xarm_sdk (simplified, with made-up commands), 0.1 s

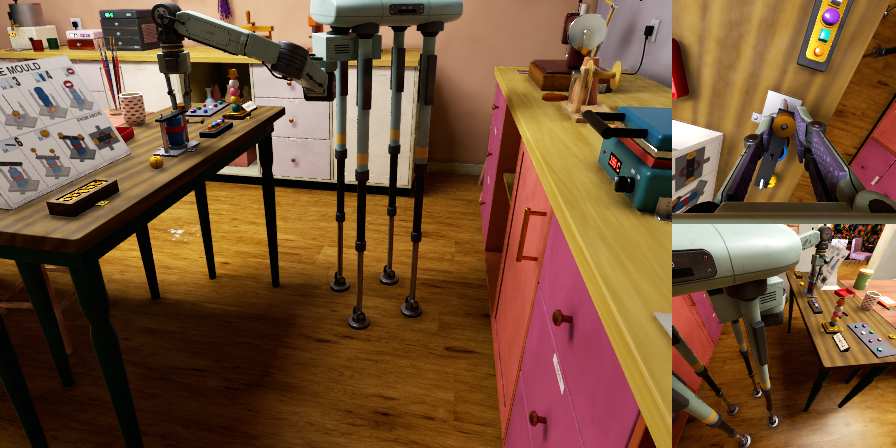R 710 195 996, 0 0 -100, -98 20 0, 26. Base. Camera 648 1724 1285, -24 -87 -43, -96 27 -1
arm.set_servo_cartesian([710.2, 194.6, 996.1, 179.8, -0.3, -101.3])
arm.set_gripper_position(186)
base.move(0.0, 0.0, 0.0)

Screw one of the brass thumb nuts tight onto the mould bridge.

arm.set_servo_cartesian([709.4, 195.2, 996.1, 180.3, -0.3, -130.3])
arm.set_gripper_position(4)
base.move(-0.1, 0.1, 0.0)
